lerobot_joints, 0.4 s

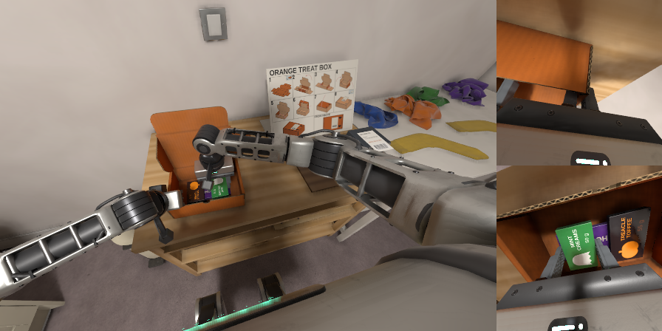R joints 59 10 -78 78 60 -89 67, 446 -4 31, 0 0 -100, 5 100 0, 55. L joints 39 45 -73 120 17 -76 72, 428 148 42, 57 -3 -82, 5 100 0, 9. Torso joints 398. Base. Head -15 50. Camera 113 -20 517, 62 -17 -77, -26 -97 0
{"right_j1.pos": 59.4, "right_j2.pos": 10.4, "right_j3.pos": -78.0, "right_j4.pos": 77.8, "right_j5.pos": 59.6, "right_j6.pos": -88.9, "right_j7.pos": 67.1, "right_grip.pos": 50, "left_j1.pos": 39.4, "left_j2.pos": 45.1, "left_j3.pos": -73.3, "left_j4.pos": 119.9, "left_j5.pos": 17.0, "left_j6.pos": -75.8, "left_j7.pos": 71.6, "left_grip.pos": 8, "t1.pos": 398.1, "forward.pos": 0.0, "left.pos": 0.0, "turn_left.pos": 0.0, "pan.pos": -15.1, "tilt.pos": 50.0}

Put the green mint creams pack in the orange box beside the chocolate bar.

{"right_j1.pos": 59.4, "right_j2.pos": 10.5, "right_j3.pos": -78.0, "right_j4.pos": 78.0, "right_j5.pos": 59.5, "right_j6.pos": -88.9, "right_j7.pos": 67.1, "right_grip.pos": 62, "left_j1.pos": 38.8, "left_j2.pos": 44.9, "left_j3.pos": -73.7, "left_j4.pos": 118.9, "left_j5.pos": 16.1, "left_j6.pos": -75.0, "left_j7.pos": 71.9, "left_grip.pos": 0, "t1.pos": 397.5, "forward.pos": -0.1, "left.pos": 0.0, "turn_left.pos": 0.0, "pan.pos": -15.0, "tilt.pos": 50.0}
